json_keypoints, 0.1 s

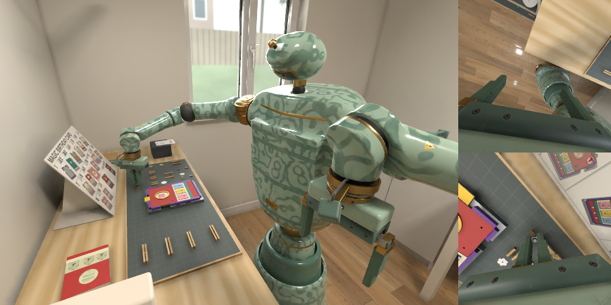R 502 -498 41, 0 0 -100, 76 -65 0, 11. L 336 319 250, -1 0 -100, -1 -100 0, 110. Base. Camera 651 453 555, -52 -76 -39, -83 56 1
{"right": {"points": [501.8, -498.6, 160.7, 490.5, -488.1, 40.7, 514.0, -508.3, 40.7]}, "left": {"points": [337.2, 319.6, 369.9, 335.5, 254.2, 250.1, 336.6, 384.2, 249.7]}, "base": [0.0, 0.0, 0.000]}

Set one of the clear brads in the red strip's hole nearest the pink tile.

{"right": {"points": [487.2, -482.7, 181.9, 477.0, -473.2, 61.9, 498.5, -491.6, 62.0]}, "left": {"points": [336.9, 319.8, 369.9, 335.3, 254.5, 250.1, 336.3, 384.5, 249.7]}}
